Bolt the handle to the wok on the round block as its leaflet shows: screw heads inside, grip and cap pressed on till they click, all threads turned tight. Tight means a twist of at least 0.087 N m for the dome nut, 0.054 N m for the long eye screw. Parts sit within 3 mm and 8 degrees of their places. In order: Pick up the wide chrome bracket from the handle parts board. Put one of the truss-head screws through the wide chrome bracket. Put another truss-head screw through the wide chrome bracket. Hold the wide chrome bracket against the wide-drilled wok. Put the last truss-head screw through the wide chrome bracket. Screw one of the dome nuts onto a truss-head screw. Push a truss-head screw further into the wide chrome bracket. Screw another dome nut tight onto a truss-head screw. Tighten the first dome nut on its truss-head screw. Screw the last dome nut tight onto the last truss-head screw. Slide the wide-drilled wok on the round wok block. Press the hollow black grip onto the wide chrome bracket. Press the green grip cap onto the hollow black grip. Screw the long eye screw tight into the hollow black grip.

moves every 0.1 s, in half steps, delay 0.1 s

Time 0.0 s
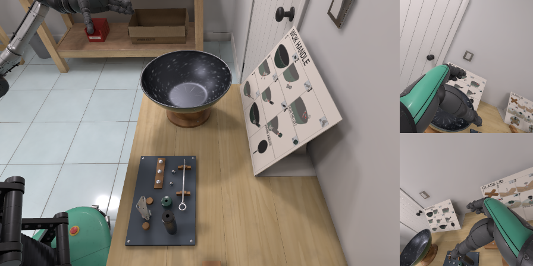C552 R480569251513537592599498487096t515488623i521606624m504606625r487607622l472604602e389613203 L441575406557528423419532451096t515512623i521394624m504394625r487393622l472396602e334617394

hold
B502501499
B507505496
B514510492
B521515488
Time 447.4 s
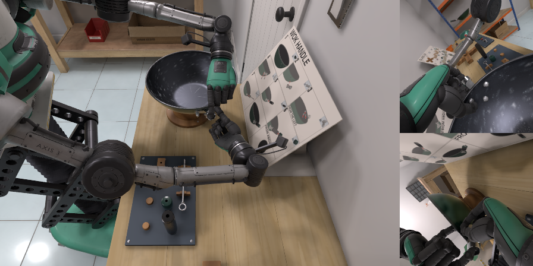C552 R513630373451457576502586550000t511538625i518543622m506544571r490540563l479540557e455606310 L509625370497596473508528596031t517484624i517421625m506455563r490457556l478458551e438575430

Rm500500497l500500498
Rm500500497r500500497l500500498
Ri504481487m500500497l500501498 Lt501481496
Rm500500497r500501497l500501498 Li500515498
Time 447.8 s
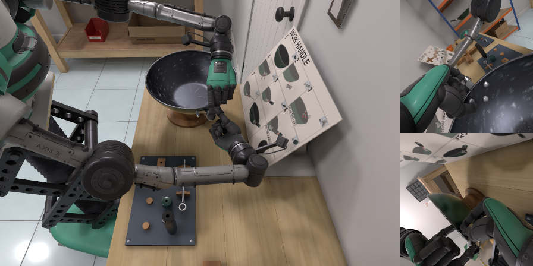C552 R513629372451457576502586550000t510540624i518541621m506544567r490540560l479540554e455606310 L509625370497596473508527596031t517484624i516421625m506455563r490457556l478458551e438575430

Rm500500497l500501498
Ri502492495m500501497l500501498
Rr500501499 Lt498484497i502515498
Rt510529485l500501499 Li502514498
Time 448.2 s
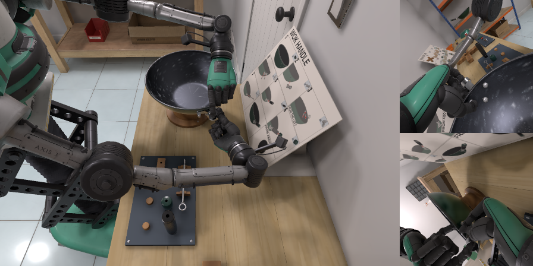C552 R512629372450457575502586551000t509545622i520532615m506544564r490541557l478541552e455606310 L510625370498596473507527596027t519481624i515422625m506455563r490457556l478458551e438575430

Rr499501499
Rr499501499
R501500502500500500500r499501499 L501500502500500500500t497485497
Rt509529485r500501499
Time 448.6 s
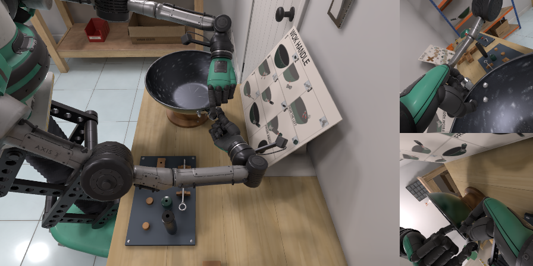C552 R512629372450457575502586551000t509545622i520532616m506545563r490542556l478542551e455606310 L510625370498596473507527596027t519481624i514423625m506455563r490457556l478458551e438575430

R502504504i503492494 Lt496485497i502513499
hold
Ri503492494r500501500
Rt507519491i502500499m500501498r500501498l500501498
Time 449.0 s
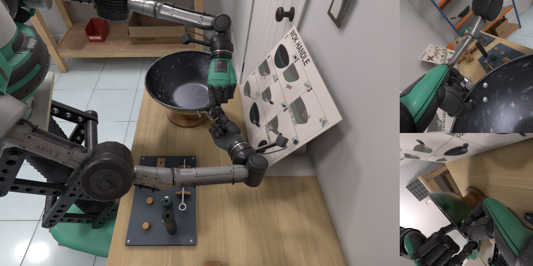C552 R512628372450457575502586551000t509547622i520532616m506545563r490543556l478542551e455606310 L510625371498597474506526596027t519481624i514423625m506455563r490457556l478458551e438574431

Rt506510496i500507504m500501497 Lt496485497
Rt505505498i500511506 Li503514498
R504510498t505501499i500513506m500499502r500499501l500499501
R506510495t504493501i499520507m500499505r500498504l502497504 Lt495485497
R507510492t504487502i499523506m500499509r500497511l501497508 Li502513499
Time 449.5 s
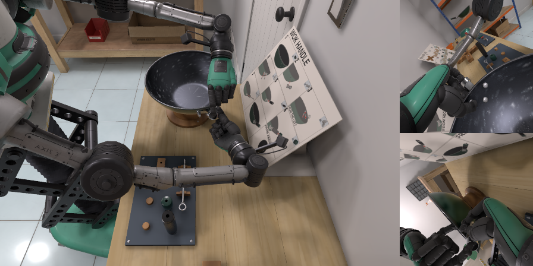C552 R513629372450457575502586551000t508545622i520539619m506545561r490543554l478543549e455606310 L510625371498597474506526596027t519481624i515423625m506455563r490457556l478458551e438574431

R506508495t504487502i499521505l501498506
R503506496i499519505m500500506l500499504 L503504501
Ri497517505m500500505l500500502 Lt494485497i502514498
Rt501499500i496517504m500499505r500500502l500500502 Li502515498
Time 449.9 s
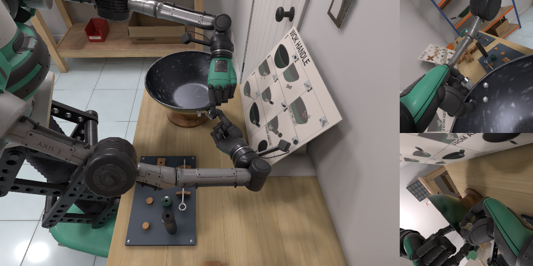C552 R514630370451457575502586551001t512532624i519552622m506544570r490540565l479539557e457604311 L510625371497597474506526596027t519481624i515423625m506455563r490457556l478458551e438574431

Ri495518504r500500501 Lt493485497
Rt502500500i495520504m500500501l500500501 Li502514498
Ri494521505l501500501 Li502513498
Ri494522505
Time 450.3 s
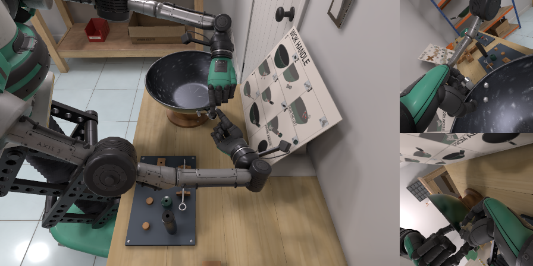C552 R514630369451457575503586551003t513531624i517554623m506543574r490540566l478539559e457603311 L510625371497597474506526596027t519481624i516423625m506455563r490457556l478458551e438574431

Ri494523504 Lt492485497i501513499
Ri493524504
Ri493525503
Ri493527503
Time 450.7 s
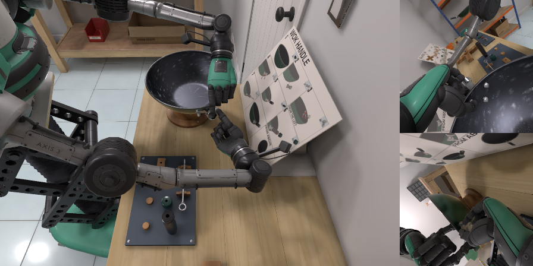C552 R514630369451457575503586551003t514531624i516555624m506544574r490540566l479539559e457603310 L510625371497597474506526596027t519481624i516423625m506455563r490457556l478458551e438574431

R494506512i492528503 Li502514498
Ri492529503
Rt501500501i492530503 Lt491485497
Ri492531502 Lt491484497
Ri492532501
Ri492533501
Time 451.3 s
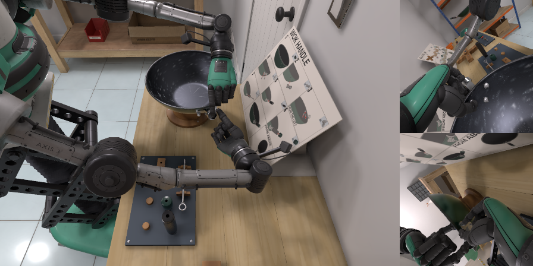C552 R515629369451457575503586551004t515531624i516556625m506544574r490540566l479539559e457603310 L510625370497597475506526596027t519481624i517424625m506455563r490457556l478458551e438574431

Ri492533501
Ri492534501
hold
Ri500491500
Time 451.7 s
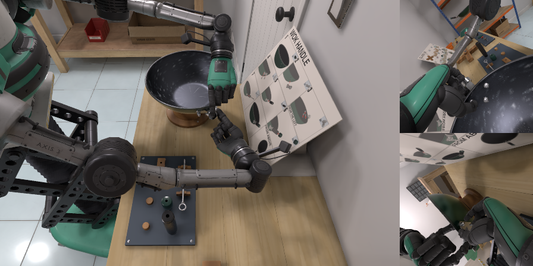C552 R514630370450457575502586551016t515531625i513581627m506544574r490540566l479539559e457604311 L510625371497597474506526596027t519481624i516424625m506455563r490457556l478458551e438574431

Ri503475500 Lt491485497
Ri503475499
Ri502486498
Ri501494499
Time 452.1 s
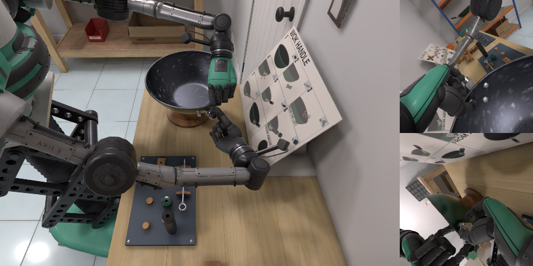C552 R514630371450457575502586551009t515531625i514568627m506544574r490540566l479539559e457604311 L510625371497597474506526596027t519481624i516423625m506455563r490457556l478458551e438574431

hold
hold
hold
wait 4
R507502497
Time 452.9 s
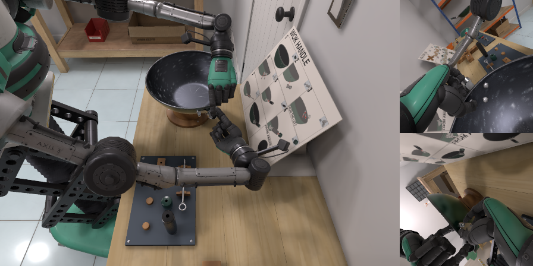C552 R514630370450457575502586551006t515532625i515562626m506544574r490540566l479539559e457604311 L510625371497597474506526596027t518481624i516423625m506455563r490457556l478458551e438574431

R511502495
hold
R504500498
L500504500
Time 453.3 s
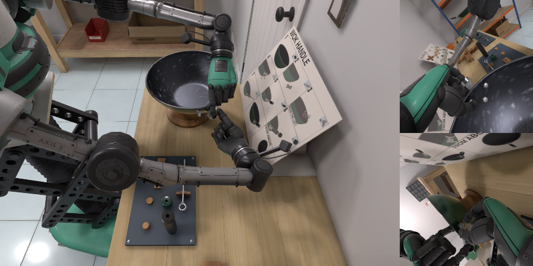C552 R515630370450457575502586551006t515532625i515562626m506544574r490540566l479539559e459601312 L510625371497597474506526596027t518481624i516423625m506455563r490457556l478458551e438574431

hold
hold
hold
hold
hold
hold
hold
hold
hold
hold
hold
hold
hold
hold
hold
hold
hold
hold
hold
hold
hold
hold
hold
Lt491486497
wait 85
Lt491486497
hold
hold
R498502501496500506500i500501500
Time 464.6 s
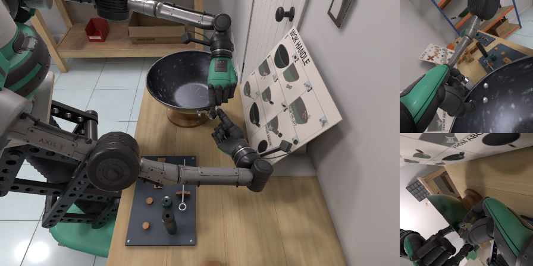C552 R515630370450457575502586551006t515532625i515562626m506544574r490540566l479539559e459601312 L510625371497597474506526596027t518481624i516423625m506455563r490457556l478458551e438574431

R496504502494500510500
R494506501490500516500
R494506501489500519500
R495502503490500516500
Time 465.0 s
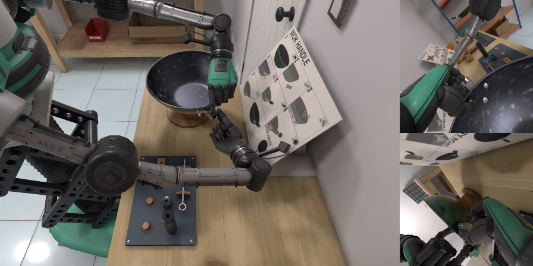C552 R514631370455457578493589545007t515532625i516562626m506544574r490540566l479539559e457603311 L510625371497597474506526596027t518481624i516423625m506455563r490457556l478458551e438574431

R496498506494498510500
R497496508496496506500
R496496511496496506500
R497496508
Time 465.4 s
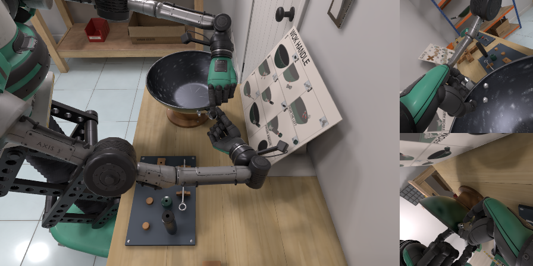C552 R513631371456458579487590541007t515532625i516562626m506544574r490540566l479539559e457604311 L510625371497597474506526596027t517481624i516423625m506455563r490457556l478458551e438574431

R498498505497498504500
R501500502499498503500
hold
hold
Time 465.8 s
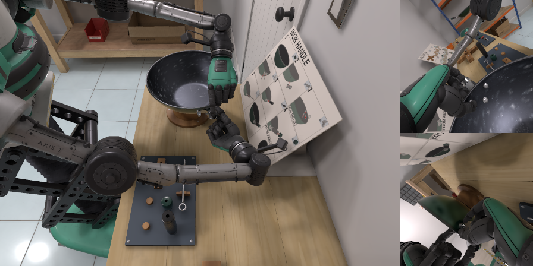C552 R513630372456458579485590540007t515532625i516562626m506544574r490540566l479539559e457603311 L510625371497597474506526596027t517481624i516423625m506455563r490457556l478458551e438574431

hold
L500504500
L498502501
hold
hold
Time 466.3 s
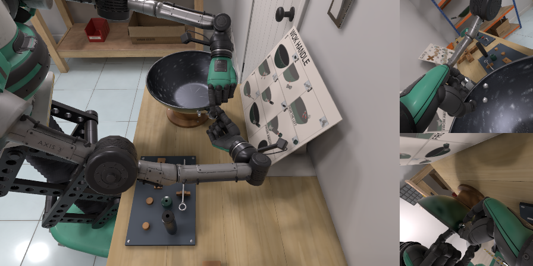C552 R513631372456458579485590540007t515532625i516562626m506544574r490540566l479539559e457603311 L510625371498597474506526596027t517481624i516423625m506455563r490457556l478458551e438574432

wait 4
Rt500506500i500495500
hold
Rt500506500i501494500
R500500500t500501500i501494500
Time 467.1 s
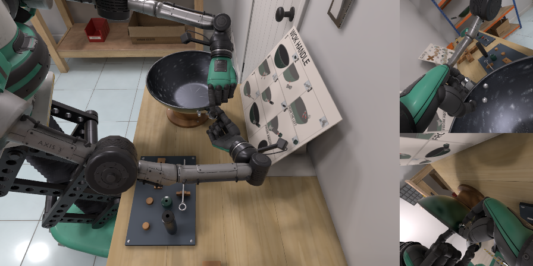C552 R513630372456458579485590540002t515535625i516559626m506544574r490540566l479539559e457603311 L510625371497597474505526596027t517481624i516423625m506455563r490457556l478458551e438574432

Rt500507498i501494498
Rt501514495i502488495m500500497r500500497l500500498
Rt502520492i503483492
Rt502519493m500500497r500500497l500500497
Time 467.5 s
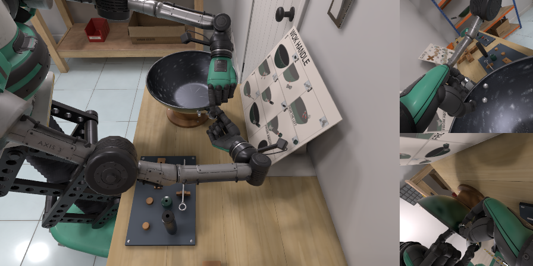C552 R512630372455458579485590540000t515536625i516557626m506544573r490540565l479539558e457603311 L510625371497597474505526596027t517481624i516423625m506455563r490457556l478458551e438574432

Ri503483493m500500497r500500497 Lt493486497
Rt505517494m500500497r500500497l501501498
Rm500500497r500500497l501501498
hold
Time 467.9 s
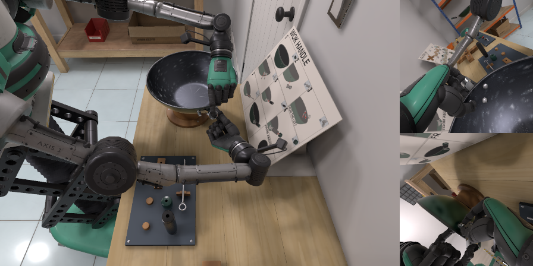C552 R512631372455458579485590540000t513538624i517556625m506544568r490540560l479540555e457604311 L510624371498597474505526596027t516481624i516423625m506455563r490457556l478458551e438574432

Rm500500497r500500497l500500498
hold
Rt506517494m500500497l500500498
Rm500500497r500501498l500501498
hold
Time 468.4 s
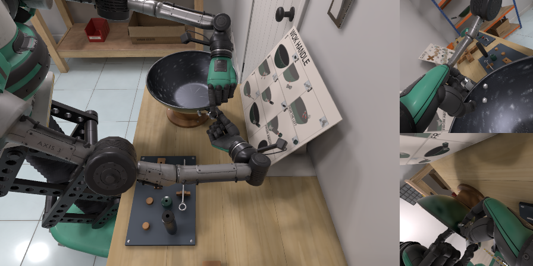C552 R512631372455458579485590540000t513538624i517556625m506544565r490540558l479540553e457604311 L510624371498597474505526596027t516481624i516423625m506455563r490457556l478458551e438574432

Lt494486497
Rm500501499r499502499l500501499
hold
hold
hold
Rt507517494i502484494r500501500
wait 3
Rt502512496i502488496m500500501r500500501l500500501 Lt495486497
